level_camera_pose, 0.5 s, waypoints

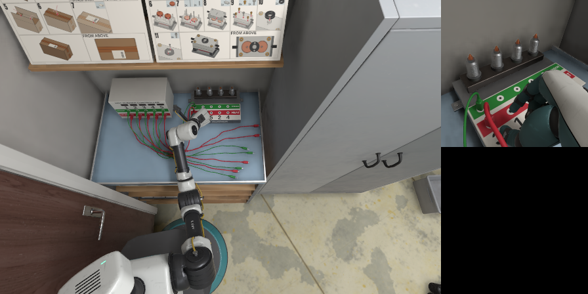R -135 1099 583, -28 84 47, 80 -6 60, 11, tips 17 28 124, 16 66 125, 6 44 68, -10 41 61, -22 39 55. Base. Camera 2094, -1 94 34, 100 1 0
R466775396472584547580494560011t500500500i500500500m500500500r500500500l500500500 B500500500

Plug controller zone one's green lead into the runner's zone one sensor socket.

R481768370498599516572490569011t498501500m500500505r500499505l501500504
